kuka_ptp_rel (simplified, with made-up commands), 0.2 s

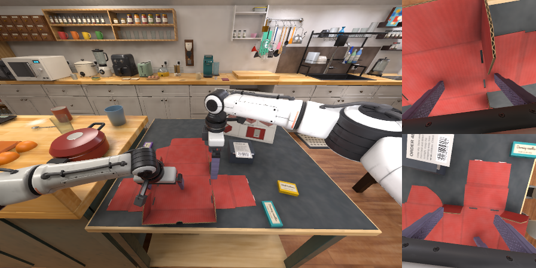R joints 96 12 -97 69 96 -86 -32, 544 -50 116, 4 0 -100, -100 2 -4, 128. L joints 74 40 -89 110 55 -79 73, 500 147 18, 36 0 -93, 1 100 0, 127. Torso joints 392. Base. Head 0 34. Camera 156 -1 518, 83 0 -56, 0 -100 0

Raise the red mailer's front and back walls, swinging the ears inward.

R: PTP_REL {A1 -2.46, A2 -4.37, A3 0.09, A4 -11.57, A5 0.52, A6 -0.73, A7 -7.14}
L: PTP_REL {A1 -0.01, A2 0.02, A3 -0.01, A4 0.08, A5 -0.05, A6 -0.02, A7 0.06}
L: GRIP(127.6)
